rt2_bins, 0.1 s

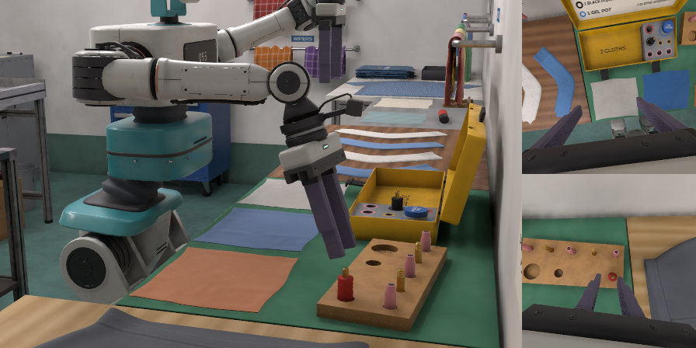R 562 -509 901, 33 -6 -94, -19 -98 0, 38. L 412 155 1092, 0 0 -100, 0 -100 0, 128. Base. Camera 740 -1544 1265, -28 93 -23, 96 28 -1

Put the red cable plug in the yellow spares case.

0 129 126 121 128 128 128 180 128 128 128 128 128 128 0 128 128 128
